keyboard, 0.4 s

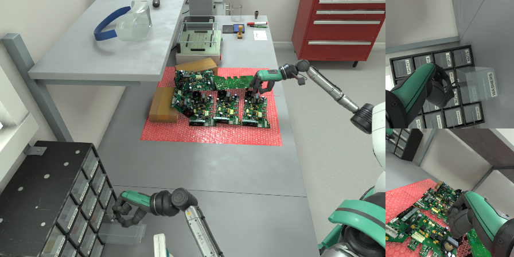R 231 737 960, -49 87 -7, -87 -49 4, 0, tips 21 44 80, 17 48 125, 6 43 74, -10 40 66, -22 39 60. L -248 725 377, -73 51 -47, 60 13 -79, 0, tips 18 -42 107, 19 -55 108, 7 -46 62, -11 -43 56, -22 -42 51. Camera 829, -3 70 72, 100 4 0

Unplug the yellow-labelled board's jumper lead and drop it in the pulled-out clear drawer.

L> z5 thumb 0 11 0 index -1 -9 0 middle 0 1 5 ring 0 2 3 little 0 2 2
